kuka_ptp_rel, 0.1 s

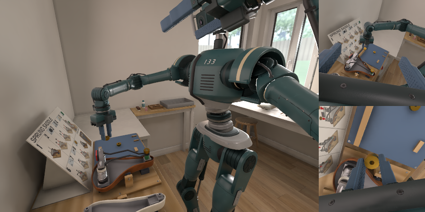R joints 76 31 -83 79 79 -87 -78, 533 -160 142, -1 1 -100, -81 -59 0, 26. L joints 47 59 14 118 -58 87 -10, 348 245 549, 37 -87 -32, -92 -38 -3, 110. Torso joints 483. Base. Camera 538 553 480, -36 -89 -28, -92 38 -2

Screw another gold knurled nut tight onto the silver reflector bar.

R: PTP_REL {A1 1.22, A2 -2.65, A3 -0.42, A4 -1.71, A5 0.58, A6 -0.39, A7 -8.92}
R: GRIP(15.2)
L: PTP_REL {A1 -0.13, A2 -0.03, A3 0.12, A4 0.03, A5 0.00, A6 0.02, A7 -0.03}
